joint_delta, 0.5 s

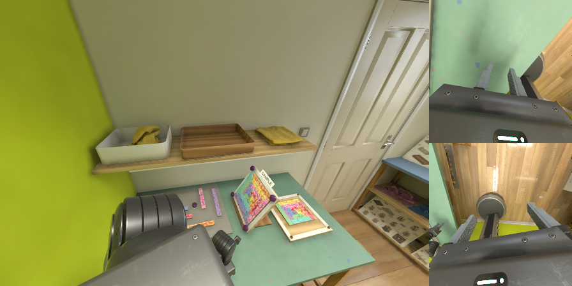R joints 120 41 -107 120 -82 21 167, 459 -279 454, 0 0 -100, 0 -100 0, 110. L joints -22 0 7 122 13 -100 -21, 267 317 68, 2 1 -100, -3 -100 -1, 35. Torso joints 926. Base. Head 61 28. Camera 95 80 850, 43 77 -47, 87 -49 0

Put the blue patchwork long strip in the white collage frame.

R499499499498500500498500 L565481640450525508306500 B500500500 E499500
